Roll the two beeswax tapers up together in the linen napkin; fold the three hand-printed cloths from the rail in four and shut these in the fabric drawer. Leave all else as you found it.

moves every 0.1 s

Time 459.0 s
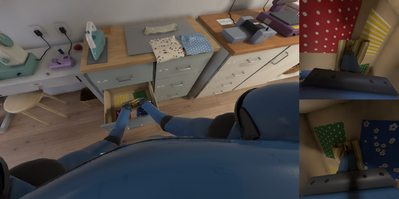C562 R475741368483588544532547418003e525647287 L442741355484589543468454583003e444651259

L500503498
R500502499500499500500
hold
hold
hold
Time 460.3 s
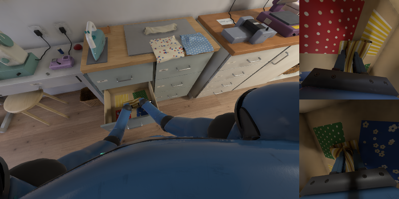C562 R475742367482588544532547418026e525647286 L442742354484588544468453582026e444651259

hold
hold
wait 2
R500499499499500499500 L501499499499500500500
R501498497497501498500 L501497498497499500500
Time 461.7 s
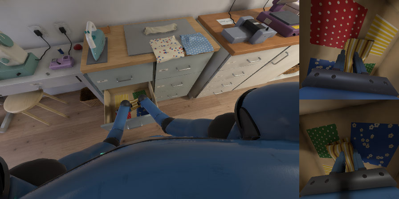C562 R477733360490596526534528410026e527648284 L444733347490596526466472590026e444652256

R501486496499501499500 L500487498
R500487497499502500500 L500488499499501500500
R499489498 L499489499500502500500
R499492499 L499492500
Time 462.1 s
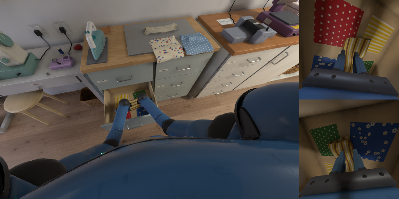C562 R477728358491596525532527409026e528649282 L443728346490596525468473591026e443652254

R500495499 L500495500
L500497501
hold
hold
hold
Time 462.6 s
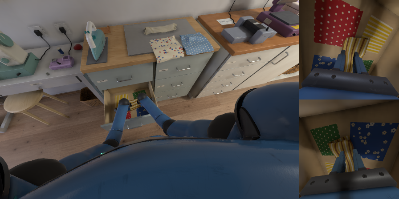C562 R477727358491596525532527409026e528650281 L443727347490596526468473591026e443652254

R500491499501502500540 L501492499500502500540
R501481497501502500540 L501482497500503499540
R502474495501502500540 L501474496500502499540
R503469494501502500540 L502469496501501500540
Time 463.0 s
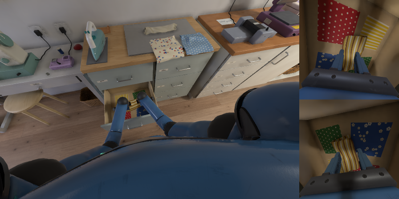C562 R478720357491596527530528409050e530651278 L444720346492596526470473592033e443653251

R503464495501501500540 L503464497501501501540
R503462495501501500500 L503461497501501501540
R503460496502501501500 L503460498503501501528
R504460497504501501500 L502460498504501501500
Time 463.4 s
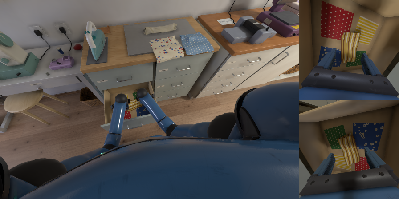C562 R479703355491595529528531409090e533652274 L445703344491595529472469591076e443654248

R504460497506501501500 L503460499506501502500
R504460498508502502500 L504460500507502502500
R504460498509502503500 L504460500508502503500
R504459499509501503500 L503460501510501503500
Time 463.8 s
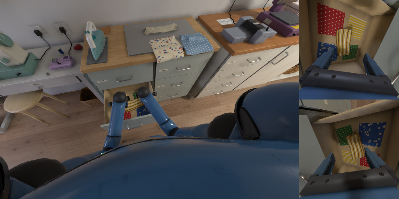C562 R481684354489591541524542413090e536653270 L447684344489591540476459588090e443654245

R504459499510501502500 L504460501511501503500
R504459501511501502500 L505459503511501503500
R505458504512501503500 L504457506512501503500
R505457507514502504500 L505456509513501503500
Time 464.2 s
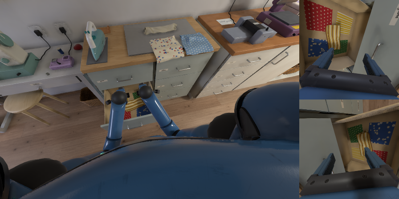C562 R483663355485580558520560422090e537654267 L449663346485581557480441578090e444654243

R505457509515502504500 L505457511515502504500
R506457511516501504500 L505457513516502504500
R506458512517501504500 L505459514516501504500
R505461513517501503500 L505461514517501504500
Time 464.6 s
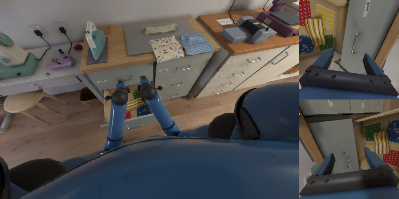C562 R486644359482563576515578439090e538654266 L451644352482563575485423562090e445654245

R504465515516501503500 L505465515516500504500
R504468516515500504500 L505467516516500504500
R505470518516500504500 L504470518516500504500
R504473519516500504500 L504473520515500504500
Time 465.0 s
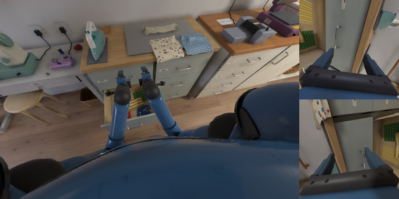C562 R488630367479542589510591460090e539654266 L453630359479542588491409541090e446654246

R503477519514500503500 L503477519514500503500
R503481518512500502500 L502481517512500502500
R502486514509500502500 L502486514509500502500
R501491509506500502500 L501492510506500502500
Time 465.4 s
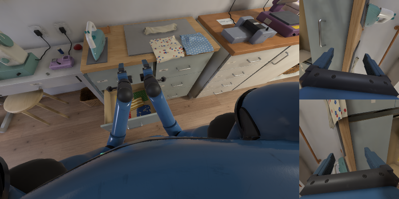C562 R489623374478526594506597475090e539654266 L454623366478527594494404526090e447653249

R501496504503500501500 L500496504504500501500
hold
L500500500
hold
hold
